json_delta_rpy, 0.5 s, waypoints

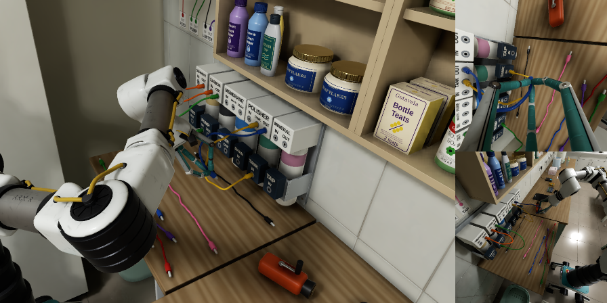R 561 -246 214, 58 -7 -81, -76 31 -57, 3, tips 0 -7 200, 6 2 199, -8 6 200. Base. Camera 126 -899 780, 51 67 -54, 82 -57 8

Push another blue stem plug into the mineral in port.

{"arm": {"position": {"x": 22.4, "y": -11.1, "z": 59.3}, "rotation": {"roll": -27.5, "pitch": -11.5, "yaw": 26.2}, "grip": 0.00, "thumb": {"thumb_x": 0.0, "thumb_y": 9.2, "thumb_z": -3.2}, "index": {"index_x": -9.5, "index_y": -4.4, "index_z": -3.4}, "middle": {"middle_x": 10.3, "middle_y": -7.1, "middle_z": -4.3}}}
